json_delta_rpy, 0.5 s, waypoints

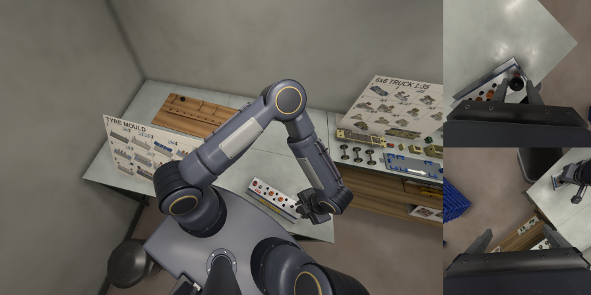R 331 -431 1157, 1 0 -100, 29 96 0, 110. L 292 -163 864, 0 1 -100, -60 -80 -1, 39. Base. Head 35 61. Camera 26 35 1578, 39 27 -88, 57 -82 0

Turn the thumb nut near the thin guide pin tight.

{"right": {"position": {"x": 0.0, "y": 0.1, "z": 0.0}, "rotation": {"roll": -0.1, "pitch": 0.0, "yaw": 0.0}}, "left": {"position": {"x": 0.4, "y": -0.1, "z": 0.3}, "rotation": {"roll": -0.4, "pitch": -0.1, "yaw": 54.5}}, "base": {"forward": 0.0, "left": -0.1, "turn_left": 0.0}, "head": {"pan": -0.1, "tilt": -0.1}}
